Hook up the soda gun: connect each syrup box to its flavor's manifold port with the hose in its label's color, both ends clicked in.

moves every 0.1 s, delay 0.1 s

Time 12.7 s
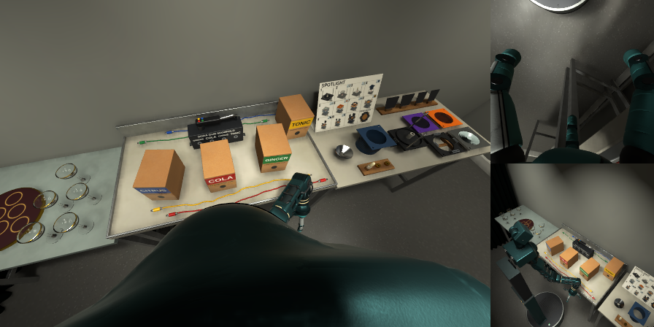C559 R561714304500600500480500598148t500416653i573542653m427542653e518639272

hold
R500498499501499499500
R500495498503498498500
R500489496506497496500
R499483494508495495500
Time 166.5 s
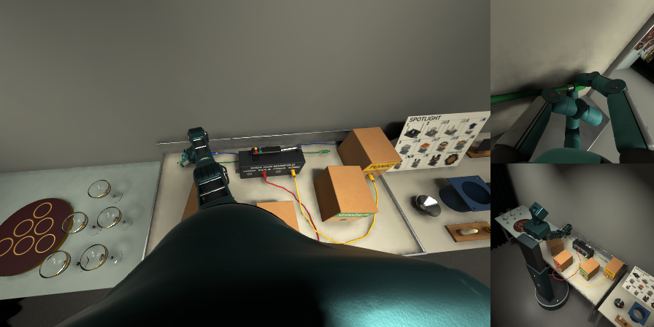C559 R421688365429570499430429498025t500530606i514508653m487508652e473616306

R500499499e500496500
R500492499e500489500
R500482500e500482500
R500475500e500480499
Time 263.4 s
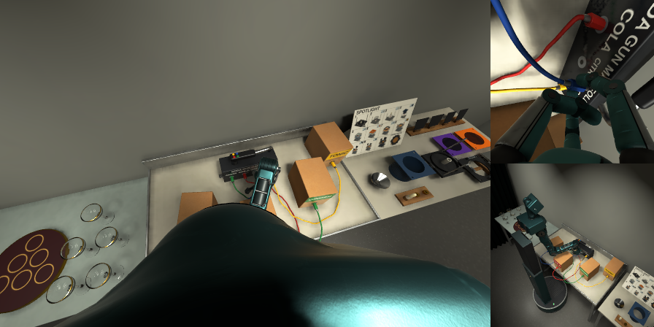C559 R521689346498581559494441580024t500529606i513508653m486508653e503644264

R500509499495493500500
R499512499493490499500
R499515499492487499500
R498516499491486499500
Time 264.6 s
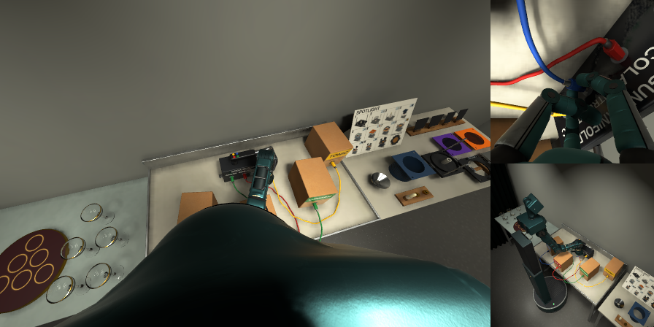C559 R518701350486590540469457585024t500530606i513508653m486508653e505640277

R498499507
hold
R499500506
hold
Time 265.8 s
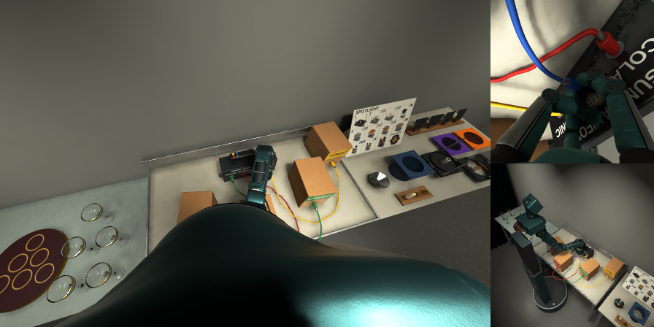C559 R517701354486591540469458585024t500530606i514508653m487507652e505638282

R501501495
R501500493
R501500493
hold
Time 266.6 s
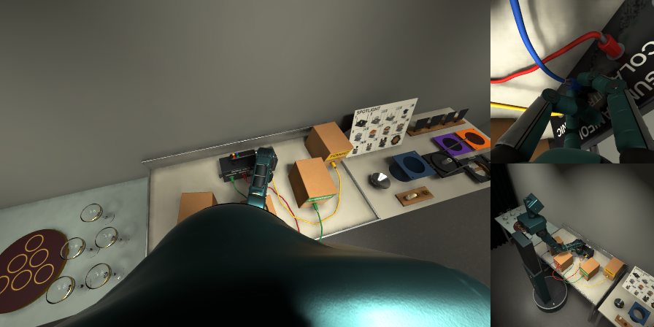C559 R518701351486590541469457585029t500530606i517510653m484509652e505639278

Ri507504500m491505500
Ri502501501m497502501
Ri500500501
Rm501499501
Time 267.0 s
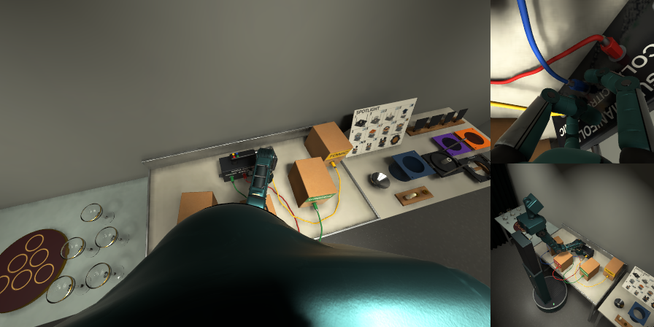C559 R518701351486590541469457585042t500529606i525514652m475515652e505639278

hold
hold
R502495497502500501500
R504488495505500502500
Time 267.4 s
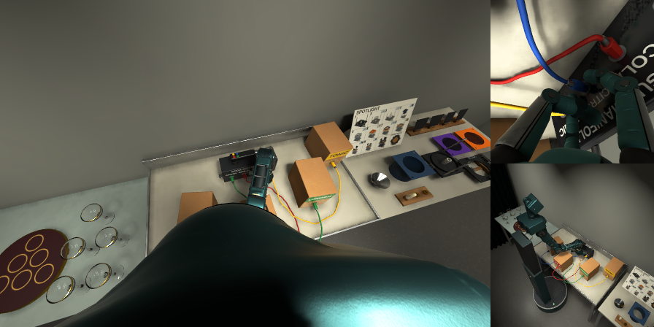C559 R518700351485590541469456585040t500530606i524514653m476514652e505639278

R504480494508501502500
R503473493510503503500
R500470494512506504500
R498469496514509504500
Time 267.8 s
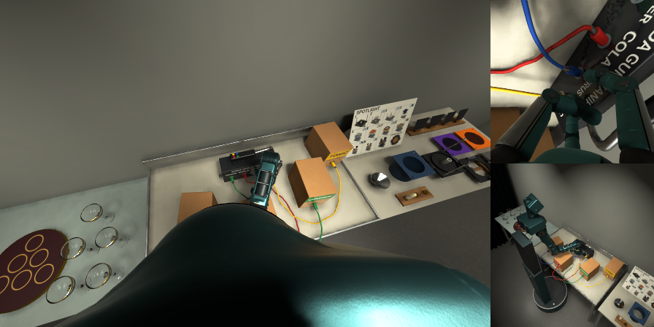C559 R519690349484583553474445579040t500529606i524514653m476514653e505642271

R496469496514511504500
R495468494514511504500
R493465487514508503500
R491463477515504503500
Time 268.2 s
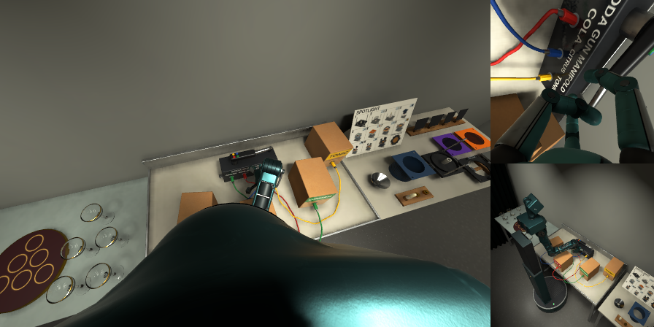C559 R518676346489569571489428569040t500530606i524514653m476514653e502645260

R489469466514500503500
R487478458511498502500
R487488458509496501500
R489495464507495501500
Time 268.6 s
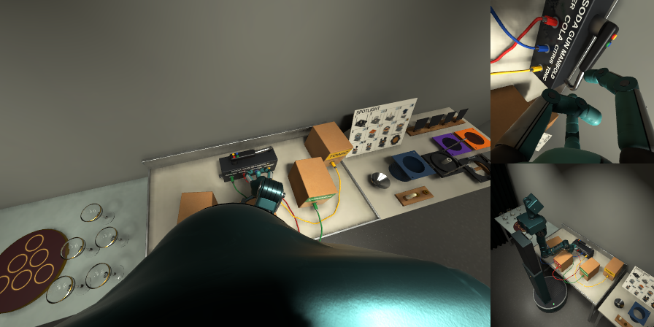C559 R513664332487555583492416554040t500529606i524514653m476514653e496646242

R492499474504495501500
R495500484
R498501493501498500500
hold
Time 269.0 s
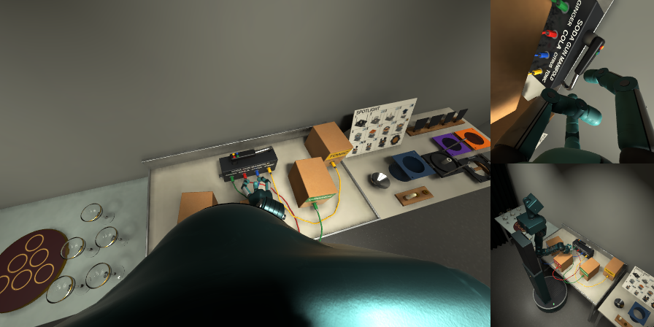C559 R509663321482550585489413549040t500530606i524514653m476514653e488644229

hold
hold
B497500500
B489500500
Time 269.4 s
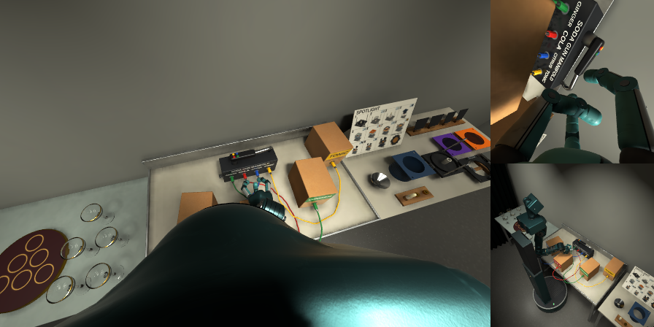C559 R509663321481550585489413548040t500530606i524514653m476514653e487644228

B477500500
B464500500
B454500500
B446500500
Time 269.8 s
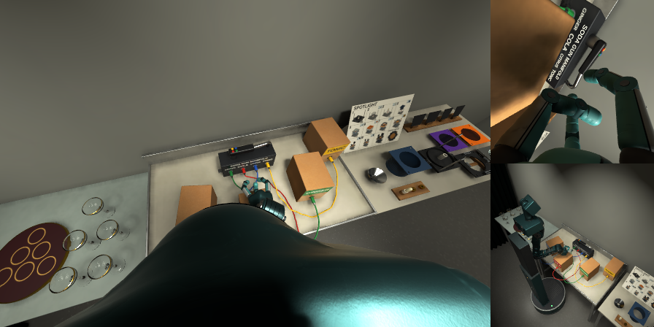C560 R509663320482550584489414549040t500529606i524514653m476514653e487644229

B440500499
B436500499
B436500500
B438500500
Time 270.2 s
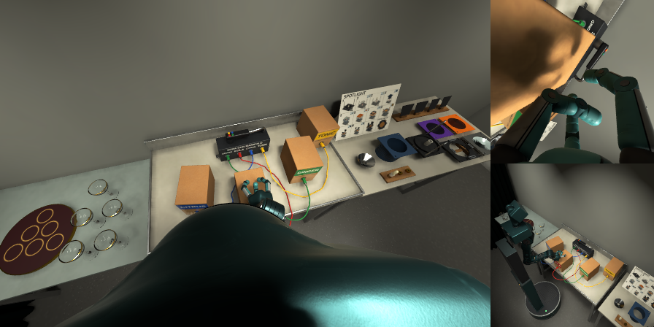C559 R509663321481550585489413549040t500530606i524514653m476514653e487644232

B442500500
B449500500
B457500500
R499501503 B468500499
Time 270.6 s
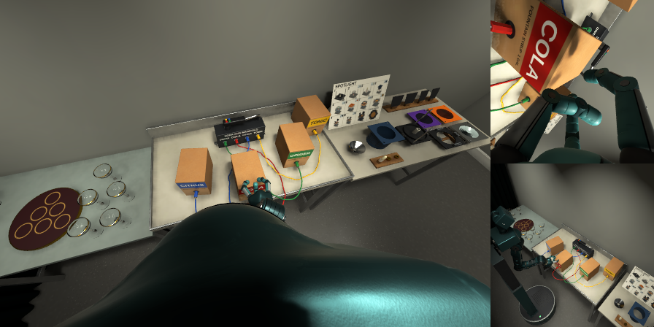C559 R509663322481549585489413548040t500529606i524514653m476514653e487644232

B480500499
hold
hold
hold
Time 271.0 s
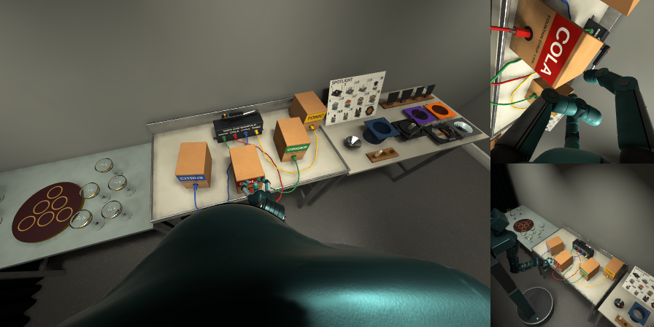C559 R509663322481549585489413548040t500530606i524514653m476514653e487644229

hold
hold
hold
hold
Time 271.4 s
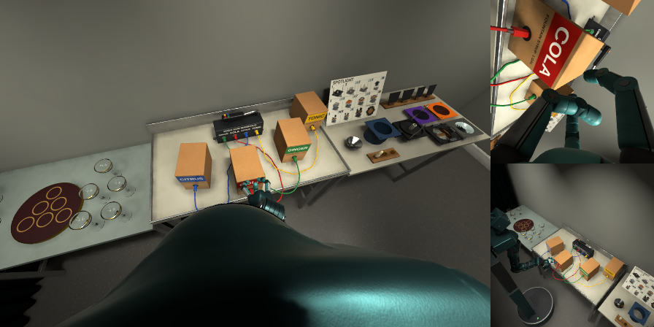C559 R509663321481550585489413548040t500530606i524514653m476514653e487644229

hold
hold
hold
R500506500498500500500
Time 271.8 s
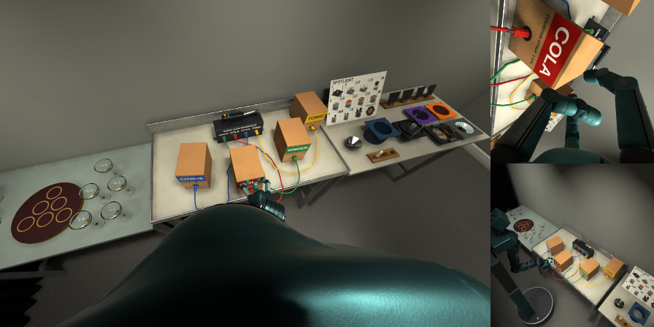C559 R509663321481550585489413549040t500530606i524514653m476514653e487644228

R500514500496500499500
R500524502494500498500
R500534504491500498500
R499541506488500498500
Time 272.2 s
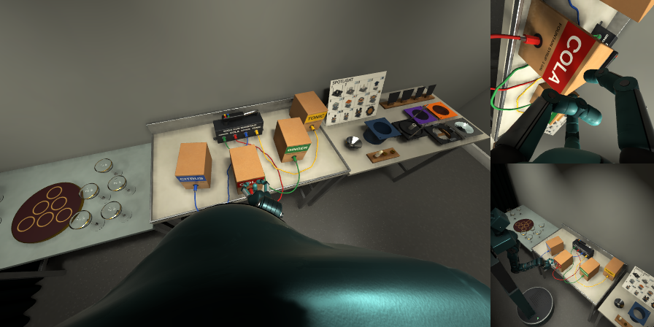C559 R509673322482558580487418556040t500530606i524514653m476514653e489645230

R499544506488500497500
R499538507491500498500
R498528507
R497517510
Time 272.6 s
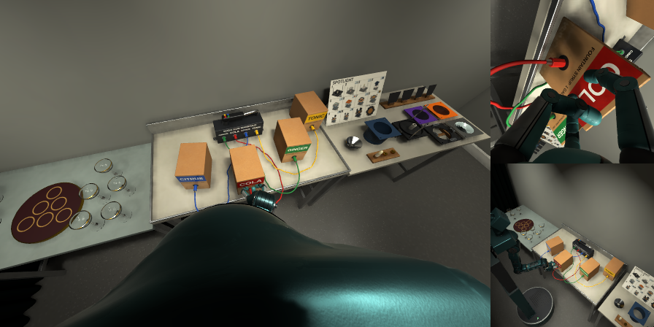C559 R509689325484568572485426566040t500529606i524514653m476514653e493645233

R497510512499500500500
R496504516
R495500521
R494500527i505503502m497502502
